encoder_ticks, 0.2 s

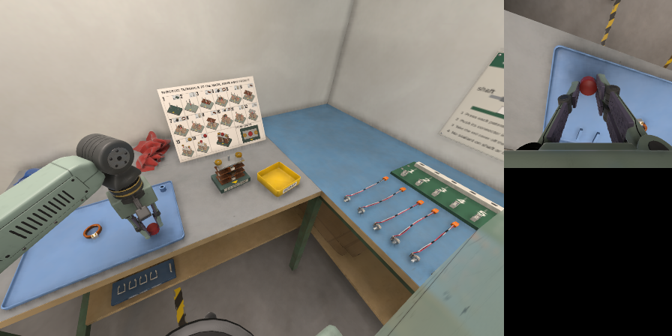R joints -67 96 77 121 78 97 113, 626 44 853, 0 0 -100, -21 98 0, 27. Torso joints 579. Base. Camera 228 -43 1318, 65 -39 -65, -52 -86 0
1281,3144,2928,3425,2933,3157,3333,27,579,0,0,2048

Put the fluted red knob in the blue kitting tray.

1279,3130,2954,3435,2959,3142,3329,0,580,0,0,2048
